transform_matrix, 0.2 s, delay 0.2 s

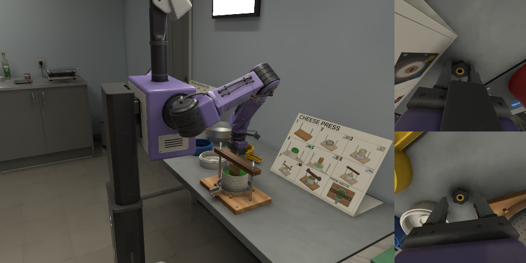R 412 19 40, 0 0 -100, -4 -100 0, 61. L 430 659 17, 0 0 -100, -77 -63 -1, 40. Base. Camera -247 -1058 620, 37 87 -32, 92 -39 1
right matrix: 0.999 -0.044 0.000 0.412 -0.044 -0.999 0.001 0.019 0.000 -0.001 -1.000 0.040; gripper: 0.061
left matrix: 0.633 -0.774 0.004 0.430 -0.774 -0.633 0.005 0.659 -0.001 -0.006 -1.000 0.017; gripper: 0.040
base: 0.000 0.000 0.000

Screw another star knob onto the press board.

right matrix: 0.999 -0.041 0.001 0.412 -0.041 -0.999 0.001 0.020 0.001 -0.001 -1.000 0.017
left matrix: 0.633 -0.774 0.004 0.430 -0.774 -0.633 0.005 0.659 -0.001 -0.006 -1.000 0.016; gripper: 0.030
